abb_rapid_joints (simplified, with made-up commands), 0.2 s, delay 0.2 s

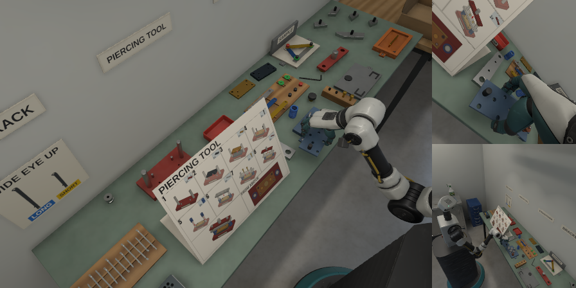R joints 22 9 118 3 -101 -2, 489 -287 83, -1 -13 -99, 100 1 -1, 62, tips 15 8 124, 24 85 125, 6 85 126, -10 42 57, -22 41 52. Torso joints 337. Base. Camera 397 401 917, 35 -46 -82, -82 -58 -2
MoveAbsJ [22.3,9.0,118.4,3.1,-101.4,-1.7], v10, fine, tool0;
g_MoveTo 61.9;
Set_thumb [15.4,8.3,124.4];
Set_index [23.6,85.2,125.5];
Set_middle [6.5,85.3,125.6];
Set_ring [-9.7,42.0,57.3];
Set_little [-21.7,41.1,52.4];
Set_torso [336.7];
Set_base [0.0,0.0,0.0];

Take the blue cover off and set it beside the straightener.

MoveAbsJ [17.2,3.5,117.1,-2.4,-95.4,-4.9], v150, fine, tool0;
g_MoveTo 47.2;
Set_thumb [17.4,38.3,120.4];
Set_index [22.6,71.2,124.5];
Set_middle [5.5,70.3,122.6];
Set_ring [-10.7,43.0,56.3];
Set_little [-21.7,42.1,51.4];
Set_base [-0.1,-0.1,0.0];
